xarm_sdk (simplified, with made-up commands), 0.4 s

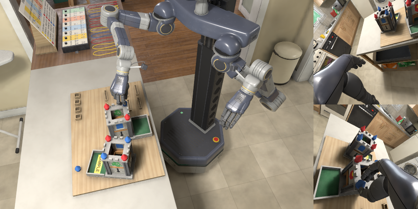R 523 -36 214, 2 -1 -100, 86 51 1, 20, tips 15 29 124, 24 63 126, 6 64 126, -10 41 66, -21 39 59. L 275 411 279, 0 0 -100, -100 0 0, 96, tips 15 12 123, 21 -106 124, 4 -106 125, -13 -107 122, -28 -104 102. Base. Camera 970 745 1219, -41 -49 -77, -74 67 -3
right.set_servo_cartesian([523.1, -36.0, 214.1, 179.5, 1.1, 120.5])
right.set_gripper_position(177)
right.move_thumb(15.2, 28.6, 124.4)
right.move_index(23.8, 62.8, 125.5)
right.move_middle(6.1, 64.2, 125.6)
right.move_ring(-9.8, 40.6, 65.6)
right.move_little(-21.2, 38.8, 59.4)
left.set_servo_cartesian([274.9, 411.1, 279.4, 179.9, -0.1, -90.0])
left.set_gripper_position(850)
left.move_thumb(15.0, 12.0, 123.1)
left.move_index(21.1, -105.7, 124.2)
left.move_middle(4.0, -106.2, 125.3)
left.move_ring(-12.5, -106.9, 121.5)
left.move_little(-28.2, -104.4, 102.2)
base.move(0.0, 0.0, 0.0)

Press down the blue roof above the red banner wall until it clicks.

right.set_servo_cartesian([522.6, -35.2, 216.2, 179.9, 0.1, 120.5])
right.set_gripper_position(53)
right.move_thumb(15.8, 39.4, 121.9)
right.move_index(22.9, 56.2, 124.0)
right.move_middle(6.1, 56.5, 123.4)
right.move_ring(-9.9, 40.7, 64.6)
right.move_little(-21.0, 39.3, 58.4)
left.set_servo_cartesian([275.0, 411.1, 279.1, 179.9, -0.1, -90.0])
